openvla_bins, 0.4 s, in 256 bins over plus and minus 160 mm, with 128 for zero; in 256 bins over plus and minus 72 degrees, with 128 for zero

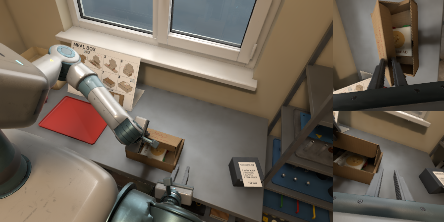R 65 236 927, 27 -34 90, 96 13 -24, 30. L -91 113 992, 13 18 98, -30 94 -13, 19. Base. Camera 968, 5 -68 -73

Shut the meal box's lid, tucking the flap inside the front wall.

193 162 103 122 149 86 60 123 154 139 153 135 123 34 128 128 128
